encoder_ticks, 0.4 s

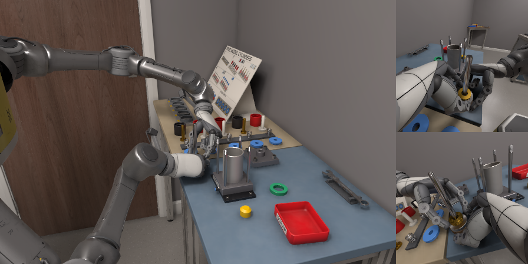R joints 31 25 -59 110 -10 -59 124, 619 51 16, 31 75 -59, 93 -38 0, 27, tips 13 19 134, 16 77 135, 7 48 68, -11 47 60. L joints 68 47 -70 86 125 -52 -11, 624 56 48, -51 -33 -79, -54 84 0, 26, tips 14 -21 134, 16 -80 135, 7 -47 80, -11 -44 71. Torso joints 650. Base. Camera 444 -740 500, 21 89 -42, 97 -24 -2
2397,2331,1378,3296,1936,1374,3455,27,13,19,134,16,77,135,7,48,68,-11,47,60,2827,2580,1254,3026,3468,1457,1926,26,14,-21,134,16,-80,135,7,-47,80,-11,-44,71,650,0,0,2048

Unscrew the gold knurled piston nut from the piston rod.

2395,2330,1377,3292,1932,1377,3455,12,16,45,128,19,53,128,7,48,68,-11,46,61,2842,2504,1285,2890,3516,1282,1772,19,15,-25,134,16,-75,135,7,-47,80,-11,-43,71,651,0,0,2048
